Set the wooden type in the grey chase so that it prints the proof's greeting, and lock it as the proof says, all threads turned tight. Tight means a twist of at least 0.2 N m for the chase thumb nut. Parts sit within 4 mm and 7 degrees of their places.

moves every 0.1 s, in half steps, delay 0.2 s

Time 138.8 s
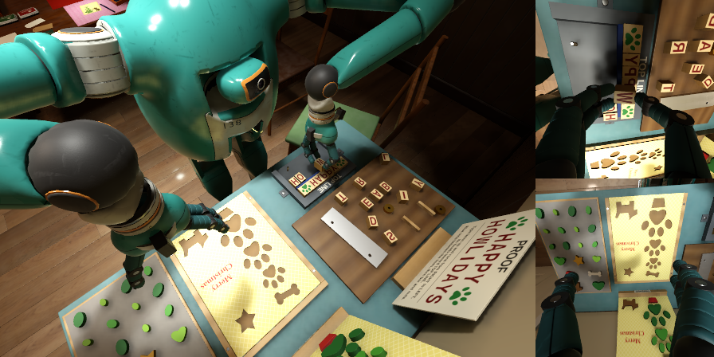C558 R460599281500600500578500563126t500425646i512574647m488574647e386537286 L529643356513598484561479423026t500522645i512479647m488479647e583559397

L492514502e491514490
Le498508500
L502504500
L500502500
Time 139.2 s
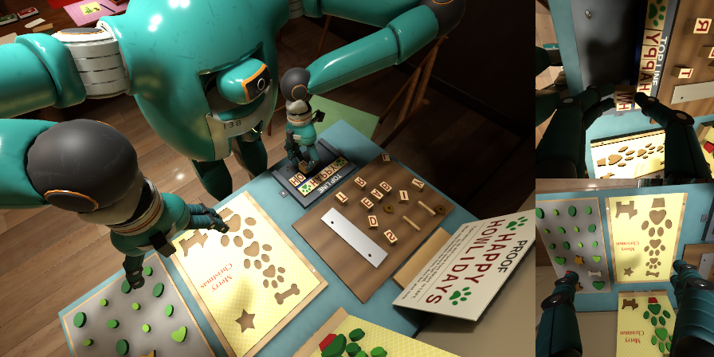C558 R460599281500600500578500563126t500425646i512574647m488574647e386537286 L521646357515597481561475425026t500522645i512479647m488479647e579563388

hold
hold
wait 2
L502506500500498498500
L504514500
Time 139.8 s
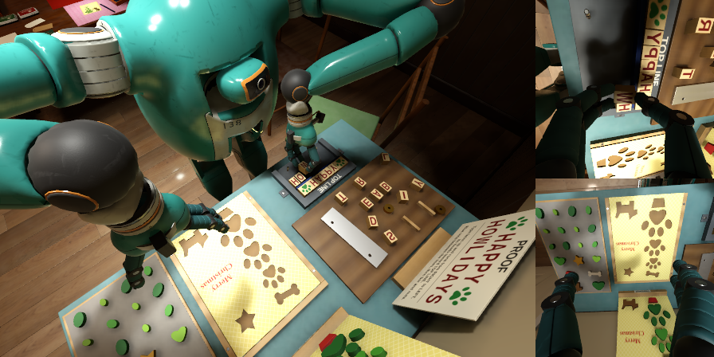C558 R460599281500600501578500563126t500425646i512574647m488574647e386537286 L521646357515597481561475425026t500522645i512479647m488479647e579564388

L504520502
L502522500
L500522500
L498520500
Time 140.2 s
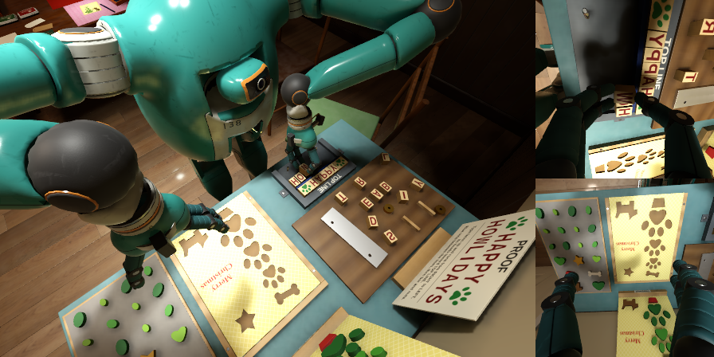C558 R460599281500600501578500563126t500425646i512574647m488574647e386537286 L522650357516597481562475425026t500522645i512479647m488479647e579567388

L498512498
L498506494
L498504496
L498504498
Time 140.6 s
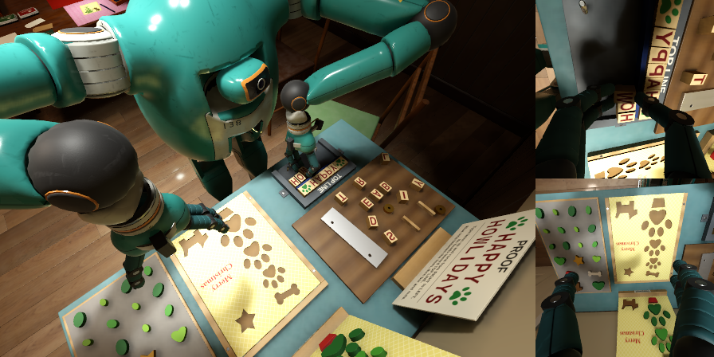C558 R460599281500600500578500563126t500425646i512574647m488574647e386537286 L521653356516597481562475425026t500522645i512479647m488479647e578570387

hold
hold
hold
L504494496t500497499i500503499m500502499
L508488492500502500500t500501500i500501500m500501500
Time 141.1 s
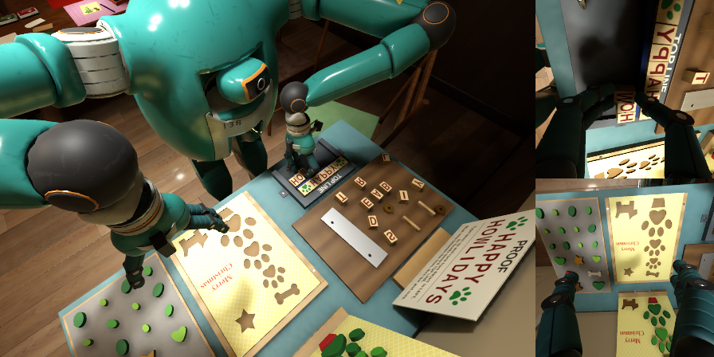C558 R460599281500600500578500563126t500425646i512574647m488574647e386537286 L521654356516597481562475425026t500522645i512479647m488479647e578570387

L507490490t500502500i500498500m500499500
L508498492t500503500i500497500m500497500
L506502494t500504500i500496500m500496500
L504500496t500505500i500494500m500494500
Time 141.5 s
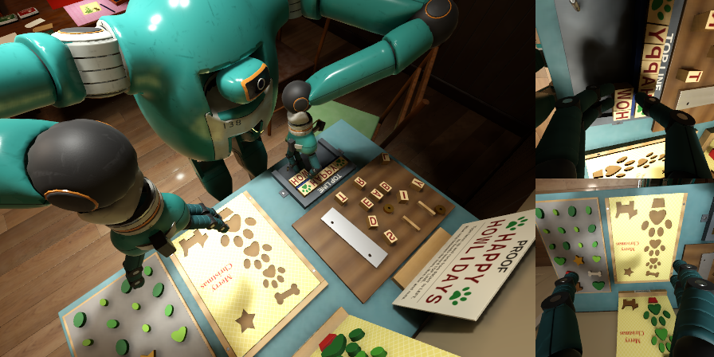C558 R460599281500600500578500563126t500425646i512574647m488574647e386537287 L522652354516597481561475425030t500524646i512477647m488477647e579568388

L502494498t500504500
L500490500m500497500
L498488502i500500499m500499500
L500486502m500501500
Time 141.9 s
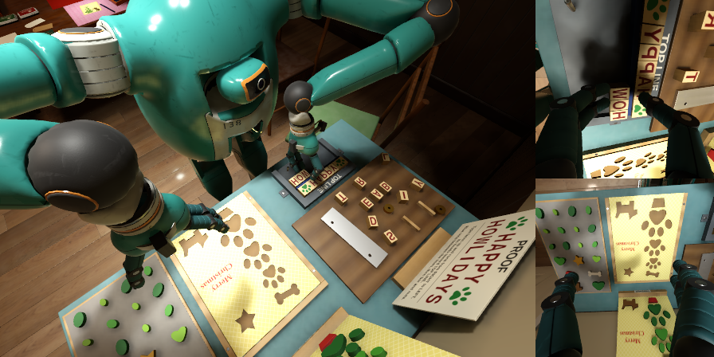C558 R460599281500600501578500563126t500425646i512574647m488574647e386537286 L523651354516597481561475425041t500529646i512471647m488471647e579567388

L514480503500504500500i500501500
L532476506502510502500e520462539
L561478515506520504500e532450576
L591484521510530505500e540448612
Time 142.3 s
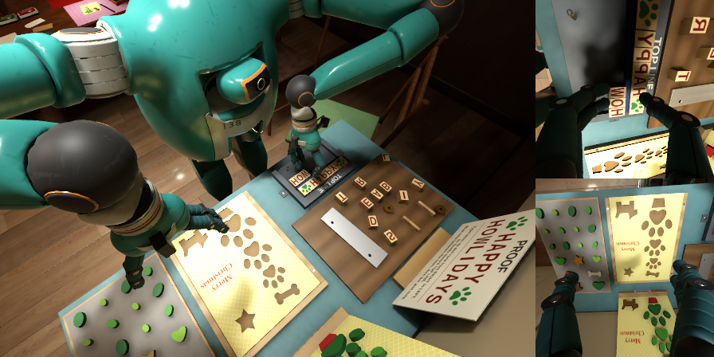C558 R460599281500600501578500563126t500425646i512574647m488574647e386537286 L526647355515597480558476423040t500529646i512472647m488472647e581563392

L614488526510536505500e535450632
L624492530512540505500e523458627
L630494529514544505500e508468606
L632500529516544503500
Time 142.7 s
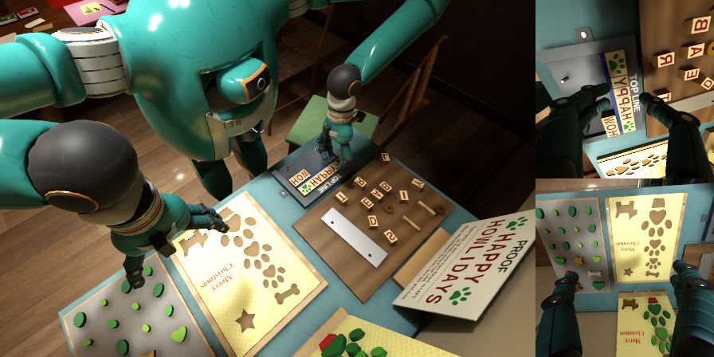C558 R460599281500600501578500563126t500425646i512574647m488574647e386537286 L549644360506599486538485409040t500529646i512472647m488472647e588552418

L630502529516544501500
L624506530516542501500
L597510523512534501500
L561512513508522500500
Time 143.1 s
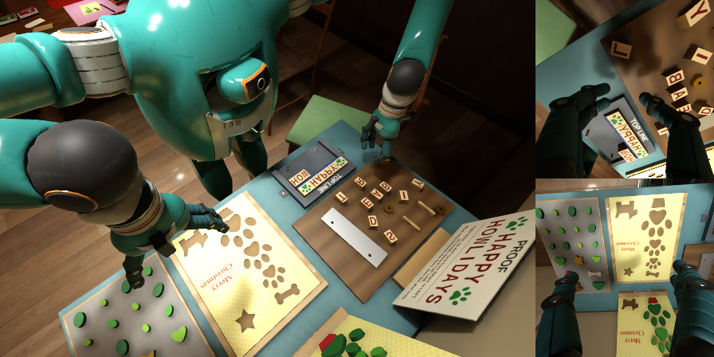C558 R460599281500600501578500563126t500425646i512574647m488574647e386537287 L577644367500600497508497400040t500529646i512472647m488472647e588550433

L528512507504512498500
L508512502
L500510500
hold
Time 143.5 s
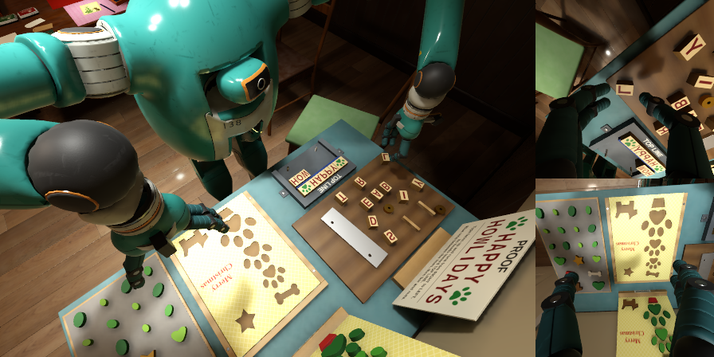C558 R460599281500600501578500563126t500425646i512574647m488574647e386537287 L585647369500600500497500400040t500529646i512472647m488472647e589552433

hold
hold
hold
L498510498
L496520498500502500500
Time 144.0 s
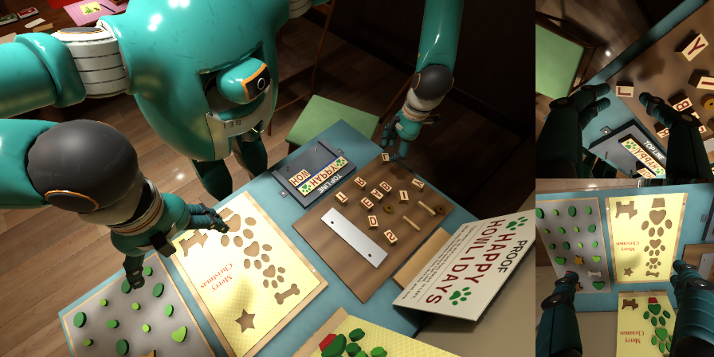C558 R460599281500600500578500563126t500425646i512574647m488574647e386537287 L585647369500600500497500400040t500529646i512472647m488472647e589552433

L496524500
L498524500e501504490
L500518500
L500510500500498500500t500495500i500505500m500505500
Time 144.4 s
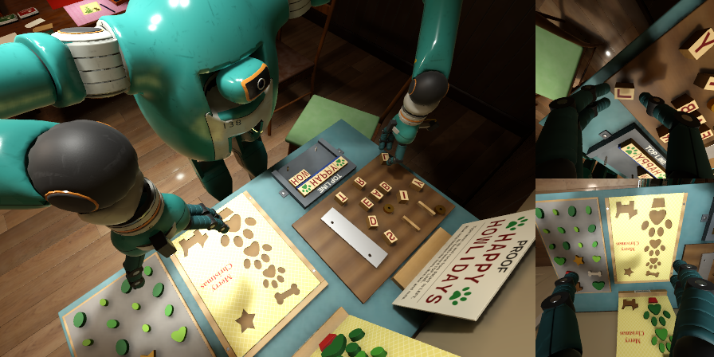C558 R460599281500600501578500563126t500425646i512574647m488574647e386537286 L584651369500600500497500400040t500529646i512472647m488472647e589554432

L500506500m500506500
L500502500500500500500t500495500i500505500m500506500
L500500500500502500500t500495500i500505500m500506500
Lt500495500i500505500m500506500
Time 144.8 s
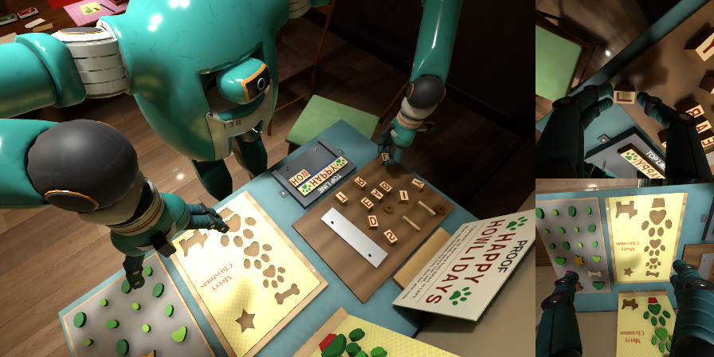C558 R460599281500600500578500563126t500425646i512574647m488574647e386537286 L584654369500600500497500400030t500524646i512477647m488477647e589554430

Lt500499500i500505500m500501500
Lt500497499i500502499m500503499
Lt500493498i500504499m500505498
Li500503498
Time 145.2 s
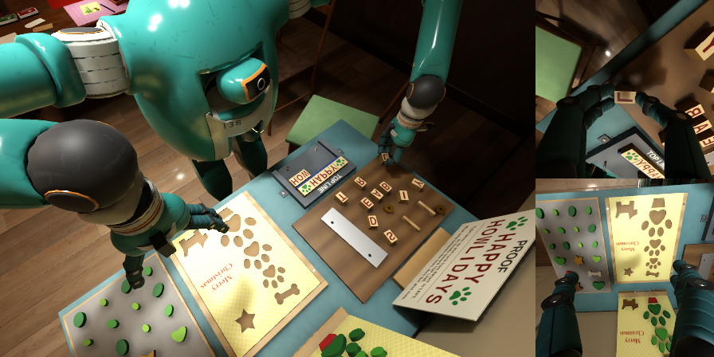C558 R460599281500600500578500563126t500425646i512574647m488574647e386537286 L584654369500600500496500400027t500523646i512479647m488479647e589554430

L500498500i500505499m500505499
L500482500
L500462500i500505499
L502450500
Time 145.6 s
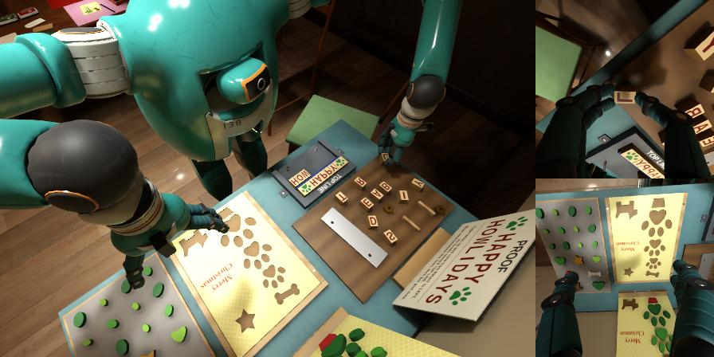C558 R460599281500600501578500563126t500425646i512574647m488574647e386537286 L584652369500600500496500400026t500522646i512479647m488479647e589554431

L500452500
L500470500
L500490500
hold
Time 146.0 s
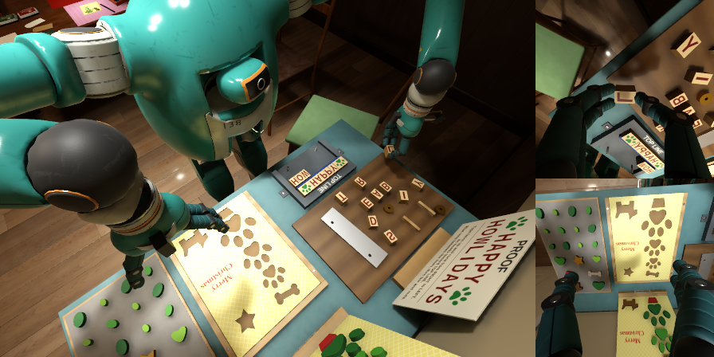C558 R460599281500600500578500563126t500425646i512574647m488574647e386537287 L584643369500600500496500400026t500522646i512479647m488479647e588550434

hold
hold
B495495500
B487487500
B479479500
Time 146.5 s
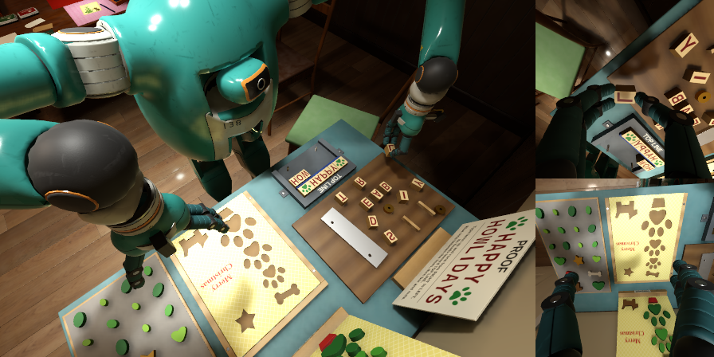C558 R460599281499600501578500563126t500425646i512574647m488574647e385537287 L584643369500600500496500400026t500522646i512479647m488479647e587550434

B474474500
B473473500
B477477500
B485485500
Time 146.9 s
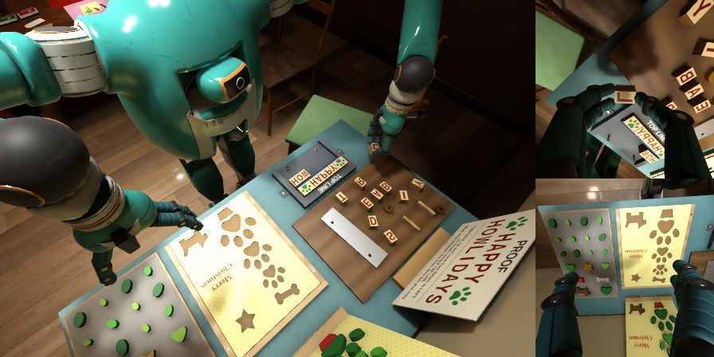C558 R444599282500600500578500563126t500425646i512574647m488574647e371537288 L568642370500600500496500400026t500522646i512479647m488479647e573549436

B494494500
hold
hold
hold
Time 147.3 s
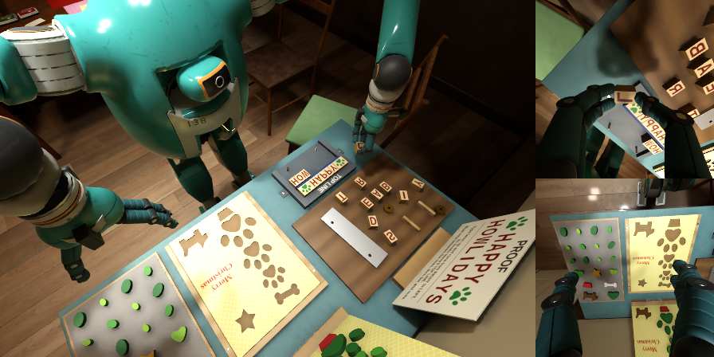C558 R438599283500600500578500563126t500425646i512574647m488574647e365537289 L562643371500600500496500400026t500522646i512479647m488479647e567550436

hold
hold
hold
hold
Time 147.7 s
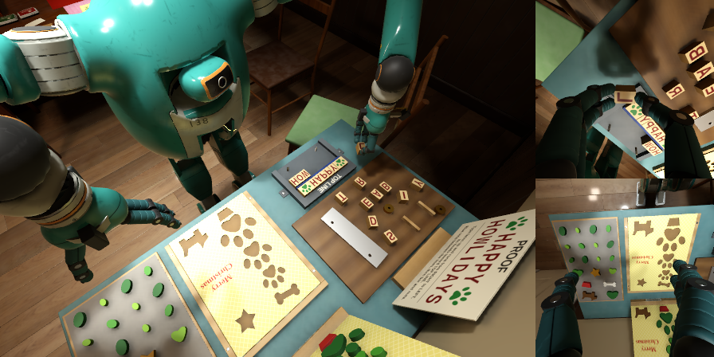C558 R439599283500600500578500563126t500425646i512574647m488574647e365537289 L563643371500600500496500400026t500522646i512479647m488479647e567550436

L490488497498494500500
L474478493496486500500
L449482487490474499500
L427492482486462499500
